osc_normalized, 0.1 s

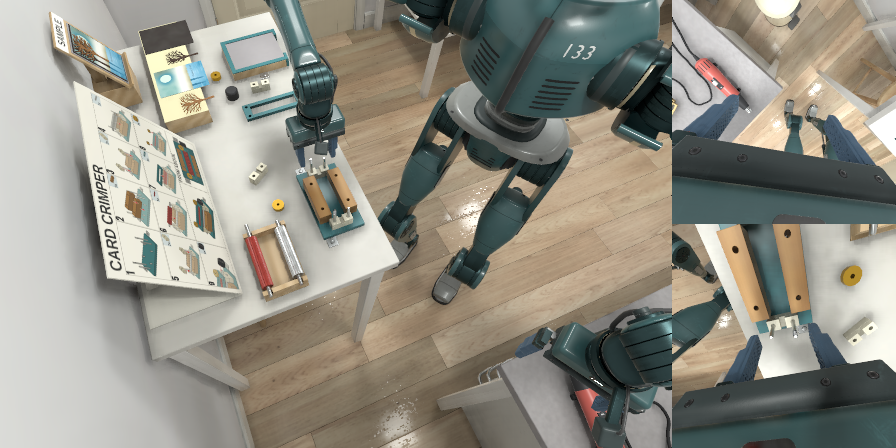R 347 -282 92, 1 0 -100, 86 -50 0, 61. L 498 299 203, 0 0 -100, 0 -100 0, 110. Base. Camera 761 78 832, -37 -27 -89, -61 79 1

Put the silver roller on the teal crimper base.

[0.110, 0.041, 0.071, 0.005, 0.007, -0.002, 0.13, 0.000, 0.000, 0.000, 0.000, 0.000, 0.000, -1.00, 0.000, 0.000, 0.000]
